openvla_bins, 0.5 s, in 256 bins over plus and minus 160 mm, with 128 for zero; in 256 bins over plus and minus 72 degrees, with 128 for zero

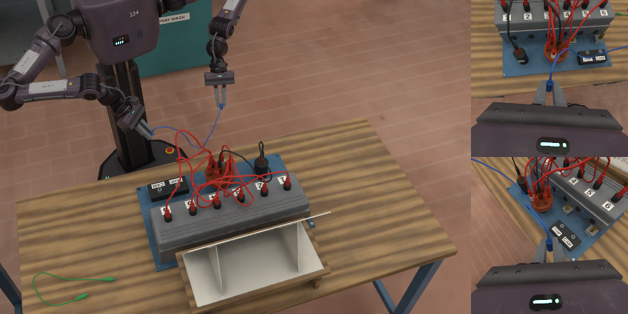R -314 -82 1865, 62 65 43, -32 71 -62, 12. L -55 -204 1948, 6 97 23, -99 9 -9, 12. Base. Camera 1590, 1 -65 -76

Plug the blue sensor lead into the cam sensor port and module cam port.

127 129 128 128 128 128 1 127 129 127 128 128 128 0 156 16 138
